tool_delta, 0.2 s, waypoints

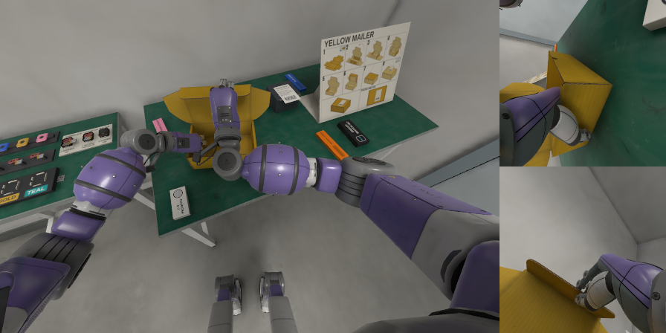R -81 298 421, -8 33 94, -3 -94 33, 0, tips 16 38 124, 26 51 126, 4 52 124, -12 52 121. L -214 512 409, -12 73 67, -99 -12 -4, 7, tips 14 -35 125, 21 -57 125, 4 -57 125, -13 -53 122. Base. Head -4 59. Camera 1316, 0 86 52, 100 0 0

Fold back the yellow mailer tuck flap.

R502472509506500500500t501499500i502501500m500501500r500503501 L502500503501499500493t500496499i500502499m500501500r500501499 B500500500
